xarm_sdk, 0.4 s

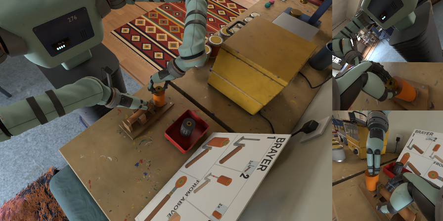R 436 42 101, -27 46 -84, 92 38 -9, 39, tips 13 13 105, 18 65 105, 4 66 105. L 458 129 120, 0 0 -100, 54 84 -1, 22, tips 12 -22 104, 18 -59 105, 4 -55 105. Base. Camera 735 -135 644, -32 36 -88, 70 71 4
right.set_servo_cartesian([435.6, 41.9, 101.0, -174.0, -32.0, 109.2])
right.set_gripper_position(416)
right.move_thumb(12.7, 13.4, 104.6)
right.move_index(17.7, 65.1, 105.4)
right.move_middle(3.8, 65.9, 105.2)
left.set_servo_cartesian([457.9, 129.0, 119.9, -179.6, -0.1, 147.3])
left.set_gripper_position(237)
left.move_thumb(12.4, -22.1, 104.2)
left.move_index(17.7, -59.3, 104.9)
left.move_middle(3.5, -54.9, 105.1)
base.move(0.0, 0.0, 0.0)

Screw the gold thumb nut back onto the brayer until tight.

right.set_servo_cartesian([435.9, 42.5, 100.7, -174.0, -32.0, 109.1])
right.set_gripper_position(412)
right.move_thumb(12.8, 13.3, 104.5)
right.move_index(17.7, 64.9, 105.4)
right.move_middle(3.7, 65.8, 105.2)
left.set_servo_cartesian([458.0, 131.4, 118.6, -180.5, 0.1, 191.4])
left.set_gripper_position(356)
left.move_thumb(12.4, -16.5, 104.2)
left.move_index(17.7, -62.6, 104.8)
left.move_middle(3.5, -62.8, 105.1)
